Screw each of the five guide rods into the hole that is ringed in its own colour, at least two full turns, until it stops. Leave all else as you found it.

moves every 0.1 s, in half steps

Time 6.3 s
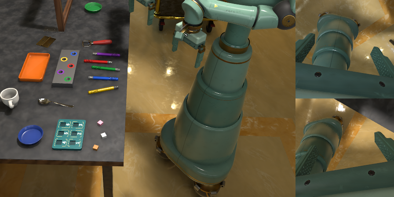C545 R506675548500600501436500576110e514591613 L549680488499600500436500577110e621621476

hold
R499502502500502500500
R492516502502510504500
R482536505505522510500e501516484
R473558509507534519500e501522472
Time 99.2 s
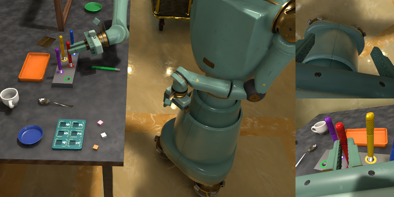C545 R433697514407517468467499594013e490657597 L549759489499600500436500577110e620704474

R500502500500540500500e500546445
R500502500497540501500
R500502500497540501500
R500502500498542499500
R500502500498542499500
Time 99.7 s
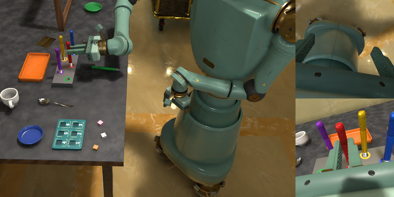C545 R433697514402517505505499600013e492671581 L549759488499600500436500577110e620704474

R500502500500542500500e520544429
R500500500500540500500
R500498500498538499500
R502494501498524499500
R501492498
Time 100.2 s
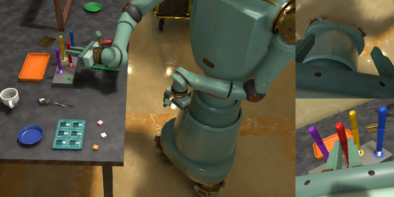C545 R433697515409517538538499592013e498681564 L549760488499600500436500577110e620705474

hold
R500490500
hold
hold
R500494500
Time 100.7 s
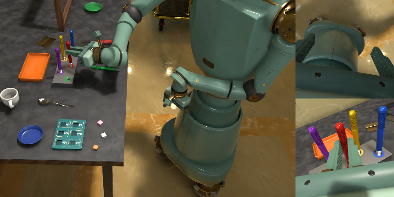C545 R433697515409518538538499592013e498681564 L549759488499600500436500577110e620705474

R500496500501500503513
hold
hold
hold
R502500501499500497500
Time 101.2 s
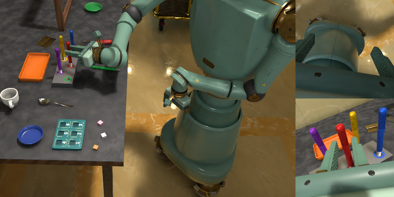C545 R433697514409517538538499592026e498681564 L549760488499600500436500577110e620704474

R502500501494500487500
R500498500488500471500
R500496500482500458500e493492503
R503496499479500448500
R503496499478500443500
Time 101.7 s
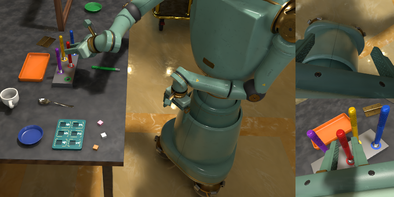C545 R433696514421552533538500592026e497680565 L549759489499600500436500577110e620704474

R503496499478500443500e496494483
R502496501478500443500
R503496499478500443500
R503496499478500443500e494488458
R503496499478500443500
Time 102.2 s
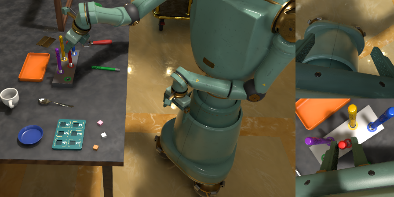C545 R434695514461590517538499593026e496678557 L549759488499600500436500577110e620704474

R502496497478500443500e477466466
R502496497478500445500e459446493
R503492499482500458500e458444513
R503492502486502470500e470456516
R503496502492502483500e485476509
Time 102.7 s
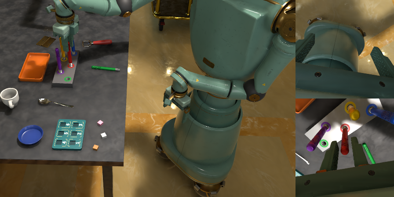C545 R434694514499600501538500592026e488666555 L549759489499600500436500577110e620704474

hold
hold
R501500498500452500500e488486518
R503500499500406500500e479472536
R502500501500388500500e479468536
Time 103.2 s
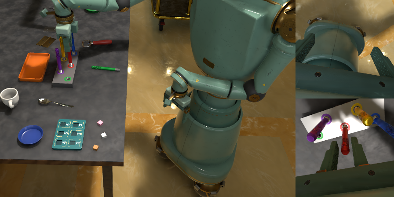C545 R434695514500600500495500600026e485663560 L549760488499600500436500577110e620704474

R502498501500386500500e486474525
R500498500500386500500
R500498500498386499500
R502500501500386500500e498498503
R502500501500386500500
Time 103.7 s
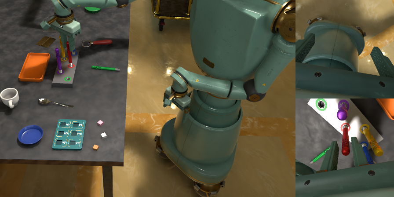C545 R434695514500600501410500544026e484660562 L549760488499600500436500577110e620704474

R502498501500386500500e499498502
R501500498500388500500
R500498500500388500500
R500500500500386500500e498498503
R500500500500386500500
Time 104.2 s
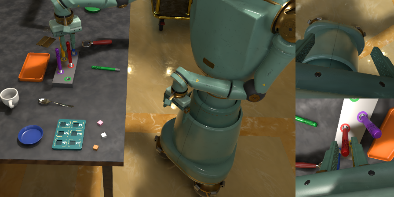C545 R434695514501600501417501444026e484660562 L549760488499600500436500577110e620704474

R502498501500386500500
R502498501498386499500e501500503
R500498500497396501474
R499498502499434502500
R502500501
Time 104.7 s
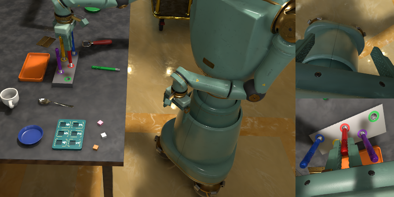C545 R434694514501600500485500401013e484660562 L549759489499600500436500577110e620704474

hold
R501500498500508500500
R501500498500546500500
R500500500500586500500
R500500500500604500500
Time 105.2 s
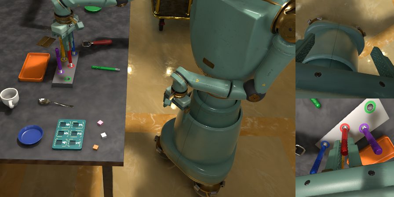C545 R434694514501600500446500416013e483659563 L549759488499600500436500577110e620704474

R500500500500608500500e497490508
R502500501500608500500
R502500501500608500500
R502500501501608498500
R502500501501608498500
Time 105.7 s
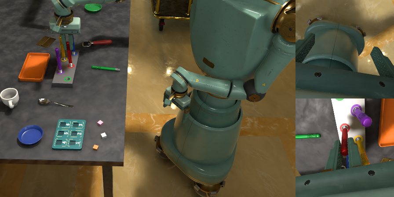C545 R434694514500600500400500502013e482655566 L549760488499600500436500577110e620704474

R502500501501608498500e498492503
R502500501501608498500
R502500501501608498500
R502500501501608498500
R502500501501608498500
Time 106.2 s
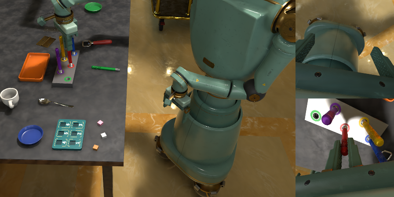C545 R434695514500600500448500586013e481652567 L549760488499600500436500577110e620704474

R503500499500608500500
R504500500500608500500
R503500499500608500500
R503500499500608500500e498494503
R503500499500602500511
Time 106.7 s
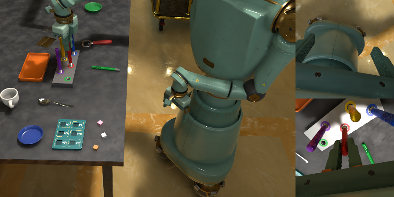C545 R434695514500600501545499589013e480649569 L549760488499600500436500577110e620704474

R503500499500564500500
R503498499500522500500
hold
hold
hold
R500500500500450500500
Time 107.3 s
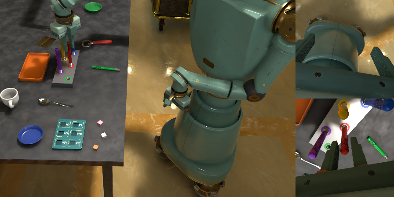C545 R434695514500600501561499579024e480648569 L549759488499600500436500577110e620704474

R500500500500400500500
R500500500500382500500
R500498500500382500500
R502498501500382500500e505518492
R502500501500380500500
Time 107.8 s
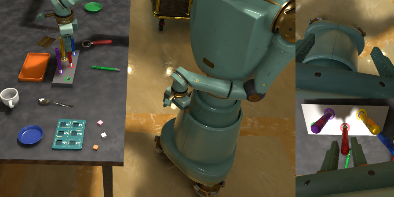C545 R434695514500600500464500593024e481652568 L549759488499600500436500577110e620704474

R500500500500380500500
R500500500500382500500
R502498501500382500500
R502498501502380501500
R502500501502380501500e506516487
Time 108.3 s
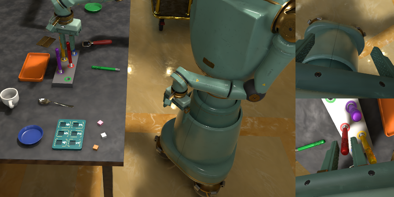C545 R434695514501600500400500509024e482655566 L549759488499600500436500577110e620704474

R501500498500380500500
R501500498500382500500
R500498500500382500500
R502498501500380500500
R502500501500380500500e508518488
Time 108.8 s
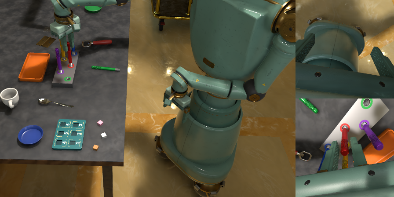C545 R434695514501600501449501414024e483658564 L549759488499600500436500577110e620704474

R500500500500382500500
R501500498500382500500e501504498
R500498500499380502500
R502498501497382501500e500498504
R502498501498380499500
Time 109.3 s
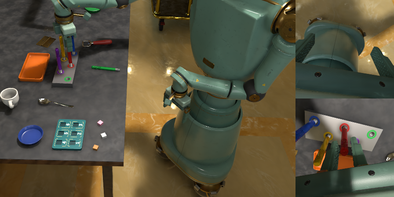C545 R434695514501600500554500416024e484660562 L549759489499600500436500577110e620704474

R500498500500388500476
R500500500500430500500
R500500500500476500500
R503500499500496500500
R503500499500508500500
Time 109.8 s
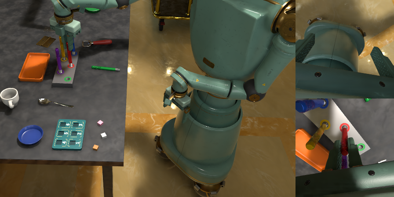C545 R434695514501600500590500456013e484661561 L549759488499600500436500577110e620704474

R503500499500550500500
R503500499500594500500
R503500499500616500500
R503500499500620500500
R501500498500622500500
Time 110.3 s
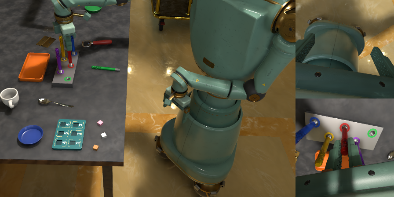C545 R434695514500600500531500405013e483658564 L549760488499600500436500577110e620704474

R501500498500620500500
R503500499500620500500e496492507
R502500501500620500500
R503500499500620500500
R501500498500620500500
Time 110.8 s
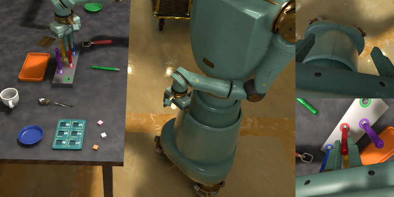C545 R434695514500600500427500431013e481654567 L549760488499600500436500577110e620704474

R501500498500618500500
R502500501500618500500
R502500501500620500500
R502500501500620500500
R500500500500618500500e497494501
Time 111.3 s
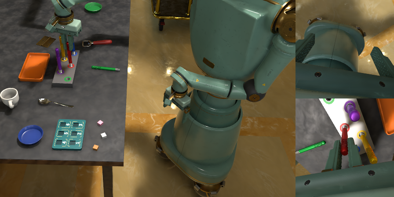C545 R434695514500600500406500535013e480650569 L549760488499600500436500577110e620704474

R501500498500620500500
R501500498500620500500
R502500501500618500500
R502500501500620500500
R500500500500618500500
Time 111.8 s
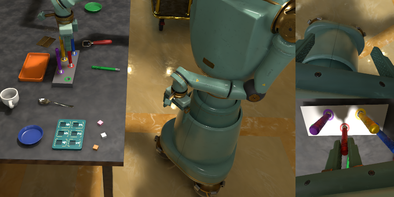C545 R434695514500600501490499600013e479648570 L549759488499600500436500577110e620704474

R500500500500618500500
R500500500500610500511
R500500500500570500500
R502500501500526500500
hold
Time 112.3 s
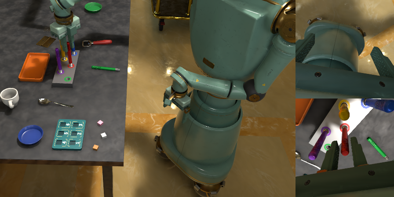C545 R434695514501600501561499579024e479645570 L549760488499600500436500577110e620704474

R500498500
R500498500
hold
hold
R500498500499450502500
R500498500500402500500
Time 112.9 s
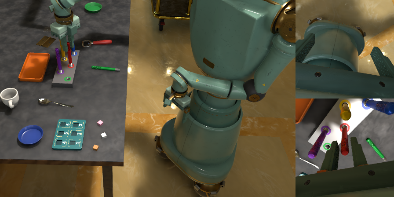C545 R434695514500600500549500587024e479645570 L549759488499600500436500577110e620704474

R502500501500384500500
R503500499500382500500
R501500498500380500500
R500500500500380500500e505518492
R500498500500380500500
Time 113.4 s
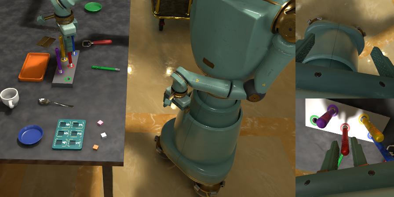C545 R434695514500600500444500583024e480649569 L549759488499600500436500577110e620704474

R502500501502382501500
R502500501502382501500
R502500501500380500500
R500498500500380500500
R500498500500382500500
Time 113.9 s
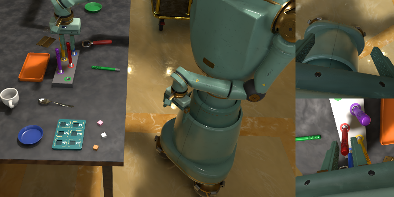C545 R434695514500600500401500486024e481652568 L549759488499600500436500577110e620704474

R503500499500382500500e507518490
R503500499500380500500
R500500500500380500500
R500498500500382500500
R502498501499382502500
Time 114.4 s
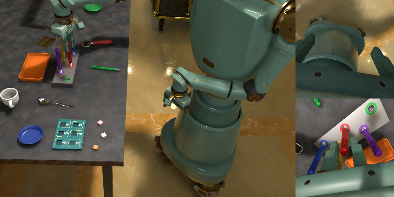C545 R434695514501600501469501405024e482656565 L549759488499600500436500577110e620704474

R502498501499382502500
R502500501500380500500e508516488
R501500498500380500500
R500500500500382500500
R500500500500390500476
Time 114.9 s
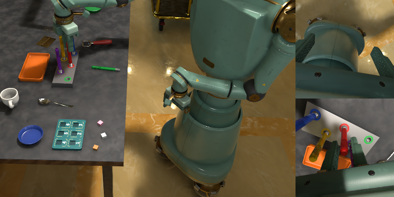C545 R434695514501600500571500430024e484659563 L549760488499600500436500577110e620704474

R500498500500430500500
R503498499500474500500
R503498499
R503498499500508500500
R503498499500548500500
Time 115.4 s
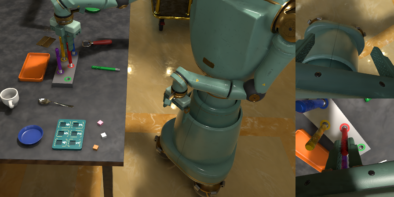C545 R434695514501600501589500454013e484660562 L549759488499600500436500577110e620704474

R503498499500592500500e497496508
R503498499500612500500
R501498498500616500500
R501498498500614500500
R502498501500614500500
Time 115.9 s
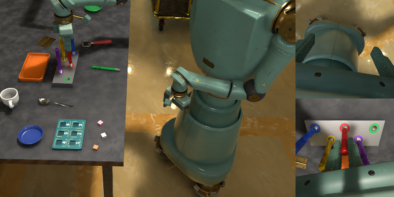C545 R434695514501600500513500401013e482657564 L549759489499600500436500577110e620704474

R502498501502614501500
R503498499502616501500e497492505
R503498499500614500500
R501498498500614500500
R500498500500614500500
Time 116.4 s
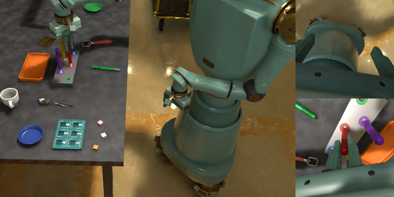C545 R434695514500600500419500441013e481654567 L549759489499600500436500577110e620704474

R502498501500616500500
R502498501500614500500
R500498500500614500500
R500498500500614500500
R501498498500614500500
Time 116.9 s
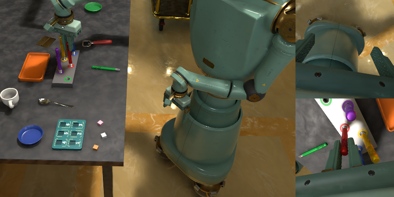C545 R434695514500600500410500543013e480651569 L549759488499600500436500577110e620704474

R502498501500614500500
R502498501500614500500e499494502
R500498500500614500500
R500498500500612500500
R500498500500614500500
